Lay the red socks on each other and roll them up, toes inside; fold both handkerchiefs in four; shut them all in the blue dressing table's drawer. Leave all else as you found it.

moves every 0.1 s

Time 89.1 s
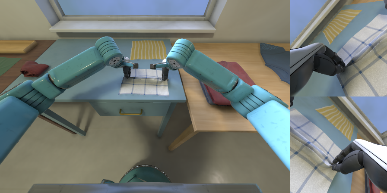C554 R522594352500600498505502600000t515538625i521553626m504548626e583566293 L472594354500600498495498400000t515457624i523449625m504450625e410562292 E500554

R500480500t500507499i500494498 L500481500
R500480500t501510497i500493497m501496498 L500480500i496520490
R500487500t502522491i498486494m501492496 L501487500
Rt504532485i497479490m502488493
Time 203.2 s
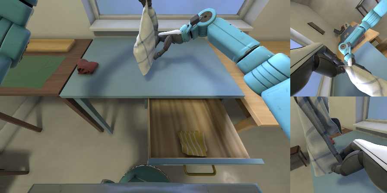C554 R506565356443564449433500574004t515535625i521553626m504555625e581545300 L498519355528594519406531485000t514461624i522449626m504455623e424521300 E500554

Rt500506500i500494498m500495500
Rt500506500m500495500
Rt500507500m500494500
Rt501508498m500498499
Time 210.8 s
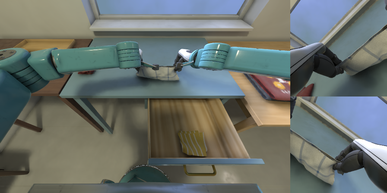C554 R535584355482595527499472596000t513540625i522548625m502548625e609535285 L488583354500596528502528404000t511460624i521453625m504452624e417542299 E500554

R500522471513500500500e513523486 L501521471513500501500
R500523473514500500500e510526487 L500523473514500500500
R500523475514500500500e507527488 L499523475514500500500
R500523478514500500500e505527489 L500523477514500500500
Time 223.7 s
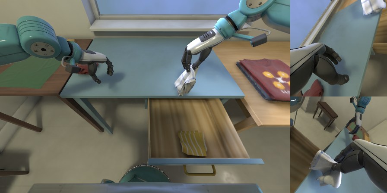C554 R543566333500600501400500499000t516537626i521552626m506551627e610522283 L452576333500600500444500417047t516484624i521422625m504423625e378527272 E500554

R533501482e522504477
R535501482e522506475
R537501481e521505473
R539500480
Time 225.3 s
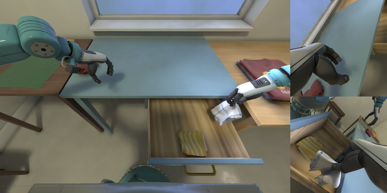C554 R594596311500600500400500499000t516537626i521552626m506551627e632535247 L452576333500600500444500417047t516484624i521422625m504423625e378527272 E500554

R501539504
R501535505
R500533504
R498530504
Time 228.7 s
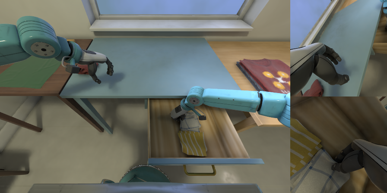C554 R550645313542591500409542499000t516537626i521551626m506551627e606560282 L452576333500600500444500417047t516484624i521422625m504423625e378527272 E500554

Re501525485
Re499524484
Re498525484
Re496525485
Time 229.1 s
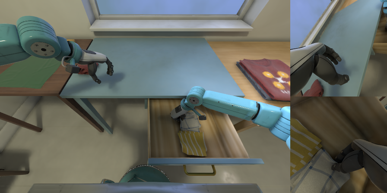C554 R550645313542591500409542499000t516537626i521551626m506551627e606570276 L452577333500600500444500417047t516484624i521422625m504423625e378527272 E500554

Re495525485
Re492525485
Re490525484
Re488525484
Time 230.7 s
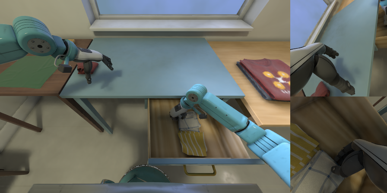C554 R548639313542591501409542499015t515532624i521562625m504562625e598588265 L446577338496600506435502424096t516512623i521395624m504393626e376528270 E500554

R501472492500501506500 L492501507503504502500
R507468489500501509500 L492501507503505502500
R510464486500502511500 L491501508503505502500
R512461484499503513500e525488480 L490501508503505502500
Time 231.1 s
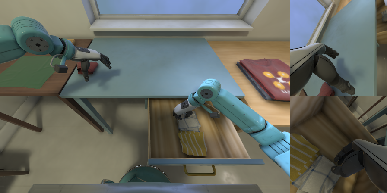C554 R549626309531595501405531501015t515532624i521562625m504562625e606584261 L442578341494599511430503429096t516512623i521395624m504393626e376529269 E500554

R514463481497505514500 L490501509503505502500
R514467480495508514500 L490501509503505502500
R513475480493511513500 L490501509503505502500
R512482481491512513500 L489501509503506502500
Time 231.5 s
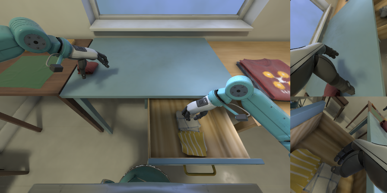C554 R554612301511599493401512510015t515532624i521562625m504562625e616578251 L438578345492599515425504434096t516512623i521395624m504393626e375530269 E500554

R512486482491513512500 L488501510503506502500
R512488483491513511500 L488502510504506502500
R511489483490513510500 L488502510504506503500
R511489483490513510500 L487502510504506503500
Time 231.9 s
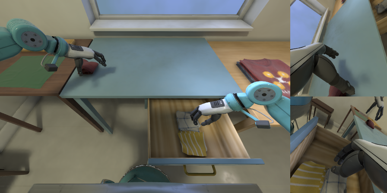C554 R558607293493598479404499527015t515532624i521562625m504562625e624571240 L433579349491597521419505441096t516512623i521395624m504393626e375531269 E500554

R511489483490512511500 L487501511504507503500
R510490482491512511500 L487502511504507502500
R510491482491513511500 L487502512504507503500
R509491481491513510500 L486502512504507503500e502500503
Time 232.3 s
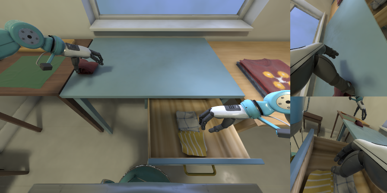C554 R562602285473591470412489545015t515532624i521562625m504562625e627566227 L427579354489596528413505450096t516512623i521395624m504393626e375532269 E500554

R508493479490513511500 L486501512504508503500
R506496477491512511500 L485502513504508503500
R504498476492512511500 L485502513505508503500
R502500475492512511500 L484503513505508503500
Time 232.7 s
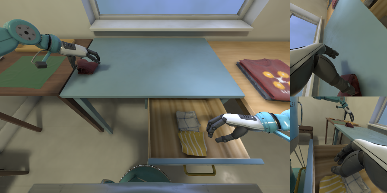C554 R564600276453581466424482562015t515532624i521562625m504562625e622571210 L421580359489593534408504461096t516512623i521395624m504393626e376534270 E500554

R500501474492513512500 L484502513505508503500
R500502473492513512500 L484503514505508504500
R500502472492513511500 L484503514505508504500
R500503473492513511500 L484506513504508503500
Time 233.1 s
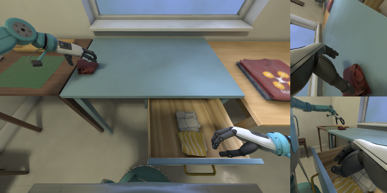C554 R564600265434568468441479578015t515532624i521562625m504562625e611574192 L414581365489590542404501472096t516512623i521395624m504393626e378536273 E500554

R499502473493513512500 L488510512503506502500
R499503473493512512500 L492516510502503502500
R499504472493512511500 L496518508
R501506472494514510500 L498518507
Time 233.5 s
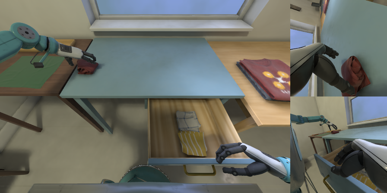C554 R563600253419553476460479589015t515532624i521562625m504562625e598573176 L410587370489588546402500478096t516512623i521395624m504393626e380539276 E500554

R504512472496515508500 L499516506
R509520474500516504500 L499515506
R514526479504516498500e467493482 L499514506e506503507
R517529485507515494500e473497489 L499513506
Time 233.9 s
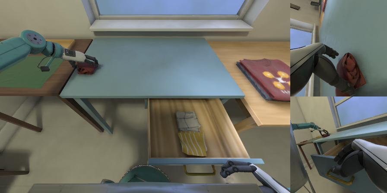C554 R566607244412548496483478596015t515532624i521562625m504562625e581569165 L410593372489588545402500478096t516512623i521395624m504393626e383542278 E500554

R519528491509513491500e477505496 L499511506
R520525496509512489500e478509499 L499511505
R521522499509511488500 L499510505
R518518500508509489500 L499508504
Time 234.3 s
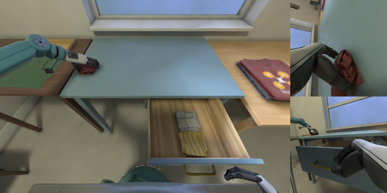C554 R575618242421558518497466594015t515532624i521562625m504562625e572572164 L409598374489588546403500478096t516512623i521395624m504393626e385544280 E500554

R511510500505505493500 L499505503
hold
L500500500
hold
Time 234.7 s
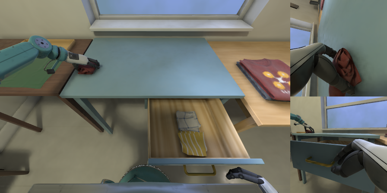C554 R578621242425562524499462593015t515532624i521562625m504562625e570574165 L409599375489588546403500478096t516512623i521395624m504393626e386545281 E500554

hold
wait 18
Lt500491502i500503501m500504500
Lt500486502i500509501m500509500
Lt500484501i500512501m500512500
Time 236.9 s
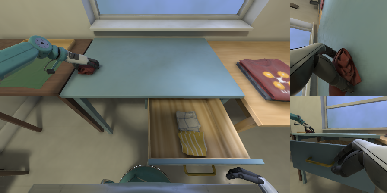C554 R578621242425562524499462593015t515532624i521562625m504562625e570574165 L409599375489588546403500478092t516505624i521399626m504397626e386545281 E500554

Lt499488500i500512500m500511500
Lt499490500i500510500m500511500
Lt500488500i500511500m500512500
Lt500487500i500511500m500512500
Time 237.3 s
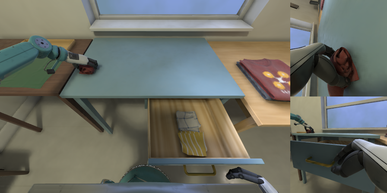C554 R578621242425562524499462593015t515532624i521562625m504562625e570574165 L409599375489588546403500478063t515491625i521413626m504411626e386545281 E500554

Li500511500m500512500
Lt500497500i500504500m500507500
Lt500498500i500505500m500506500
Lt500500499i500502500m500501500
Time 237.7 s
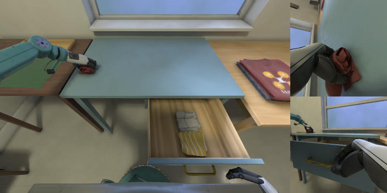C554 R578621242425562524499462593015t515532624i521562625m504562625e570574165 L409599375489588546403500478045t515483625i521422626m504423626e386545281 E500554

Lt500495499i500506499m500502499
Lt501489499i500509499m500504499
Lt501488499i500509499m500505499
L500499500t501490498i500507499m500505499
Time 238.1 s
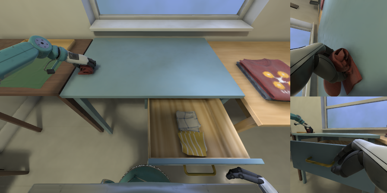C554 R578621242425562524499462593015t515532624i521562625m504562625e570574165 L409599375489588546403500478030t516474624i521430625m504427625e386545281 E500554

L500494500t500495499i500505499m500505499
L500487500t500499500i500502500m500503500
L500481500t499502501
L501477500
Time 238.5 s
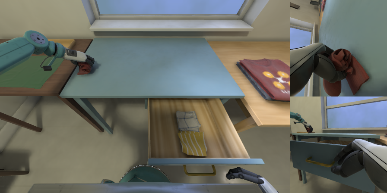C554 R578621242425562524499462593015t515532624i521562625m504562625e570574165 L409593375489588546403500478027t516473624i521433625m504429625e385543281 E500554

L504474498498499499500t500502500m500501500
L508471495495498498500t500501500
L516471489491497497500
L524473484487495496500t500501500i500499500
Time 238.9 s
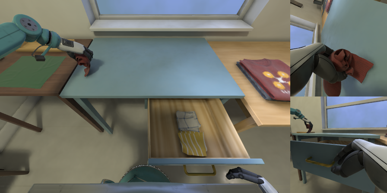C554 R578621242425562524499462593015t515532624i521562625m504562625e570574165 L414582372491592537403501474028t516475624i521433625m504430625e385537281 E500554

L529476481484494496500e504479504
L528479481484494496500
L517486488490496497500
L506495496496499499500
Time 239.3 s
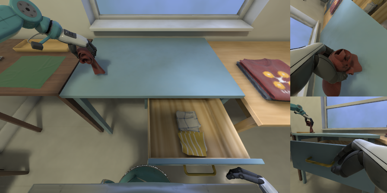C554 R578621242425562524499462593015t515532624i521562625m504562625e570574165 L423574365493598520406500467030t515476624i521432625m504430625e386530282 E500554

hold
hold
hold
hold
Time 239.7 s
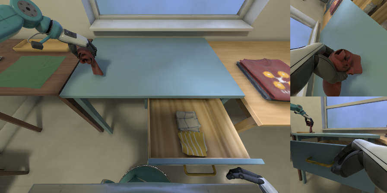C554 R578621242425562524499462593015t515532624i521562625m504562625e570574165 L423575365493598520405500468030t515476624i521432625m504430625e386530282 E500554

hold
hold
hold
hold
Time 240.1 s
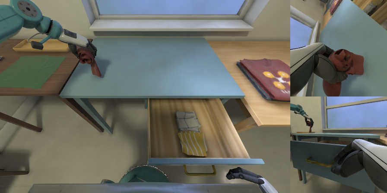C554 R578621242425562524499462593015t515532624i521562625m504562625e570574165 L423575365493598520405500468030t515476624i521432625m504430625e386530282 E500554

hold
hold
hold
hold
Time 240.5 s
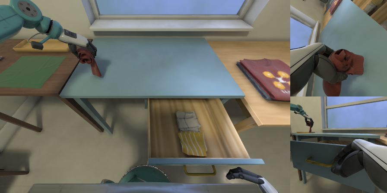C554 R578621242425562524499462593015t515532624i521562625m504562625e570574165 L423575365493598520405500468030t515476624i521432625m504430625e386530282 E500554

hold
hold
hold
hold
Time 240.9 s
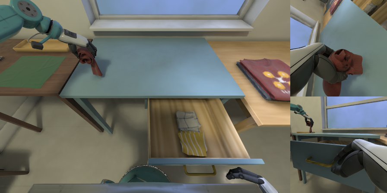C554 R578621242425562524499462593015t515532624i521562625m504562625e570574165 L423575365493598520405500468030t515476624i521432625m504430625e386530282 E500554

hold
hold
hold
hold
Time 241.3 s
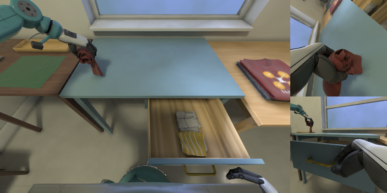C554 R578621242425562524499462593015t515532624i521562625m504562625e570574165 L423575365493598520405500468030t515476624i521432625m504430625e386530282 E500554

L510499493
L520498486499501500500
L527497481
L528497481499501499500
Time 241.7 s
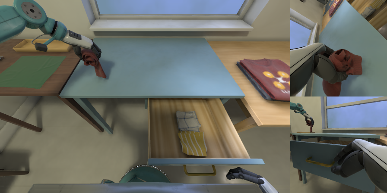C554 R578621242425562524499462593015t515532624i521562625m504562625e570574165 L432574359493598519405499469030t515476624i521432625m504430625e385530280 E500554

L530497480499501499500
L531497478499502499500
L534497477499502500500e500492499
L536497476498502499500e502492501
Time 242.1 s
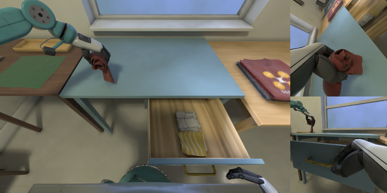C554 R578621242425562524499462593015t515532624i521562625m504562625e570574165 L445573350494598518404500471030t515476624i521432625m504430625e384528279 E500554

L538496475498502499500e504493503
L539497473e505494504
L541496472499502500500e507491505
L543497471498502499500e511489508
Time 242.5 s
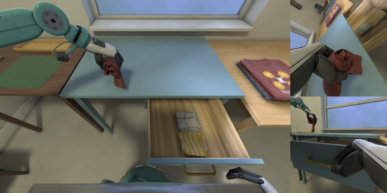C554 R578621242425562524499462593015t515532624i521562625m504562625e570574165 L462571339495599516404500473030t515476624i521432625m504430625e386525281 E500554

L544498470498503499500
L544500468498503500500
L545501468
L546502468498502500500
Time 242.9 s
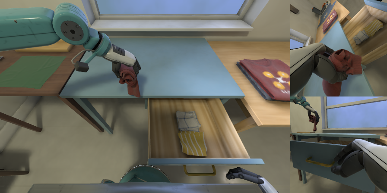C554 R578621243425562524499462593015t515532624i521562625m504562625e570574165 L481572326495599514403499476030t515476624i521432625m504430625e393521286 E500554

L546502468498502500500e529488516
L545502468498502500500
L545502467498502501500
L545504468498502501500
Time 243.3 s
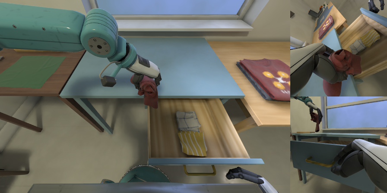C554 R578621243425562524499462593015t515532624i521562625m504562625e570574165 L500573313494599511402497479030t515476624i521432625m504430625e406516293 E500554

L544510470498502501500
L539518474498503501500e540501513
L529532483498502502500e535509511
L519544491498502503500e528519510
